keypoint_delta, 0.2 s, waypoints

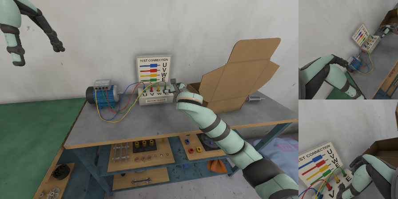R 94 279 475, -60 35 72, 76 -1 65, 35, tips 13 7 93, 12 72 94, 5 36 62. L -216 56 236, 0 100 0, -3 0 -100, 81, tips 13 10 103, 18 -89 104, 3 -90 105. Base. Camera 435, 0 60 80, 100 1 0

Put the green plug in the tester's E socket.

done
